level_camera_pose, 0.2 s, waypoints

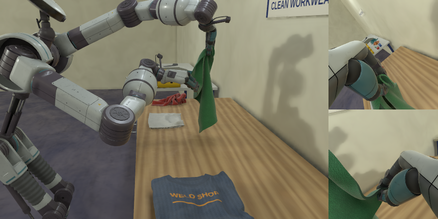R 149 298 1378, 71 57 41, 60 -19 -77, 0, tips 22 47 154, 31 64 155, 6 63 154. L 234 130 1473, 5 96 26, -19 26 -95, 3, tips 15 -43 153, 29 -64 154, 6 -67 156. Base. Camera 1417, 0 29 96, 100 0 0
R537575594571557541560481423000t500500500i500500500m500500500 L558533618505596526481526405003t500500500i500500500m500500500 B500500500

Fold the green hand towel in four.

R536571592567561542566475429000t502530488i498479491m501493496 L557533619506597525475525406000t509472490i499517493m501511494
